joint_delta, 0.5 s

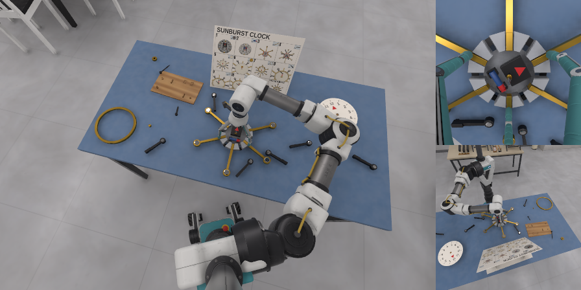R joints 91 52 -82 103 -94 94 -42, 521 -191 850, 1 0 -100, 5 -100 0, 159, tips 0 -83 200, 74 44 200, -76 45 200. Torso joints 255. Base. Camera 134 -17 1753, 35 -8 -93, -22 -98 0

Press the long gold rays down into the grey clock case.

R496499499496497496497450t500531502i458474502m545473502 T499 B500500500
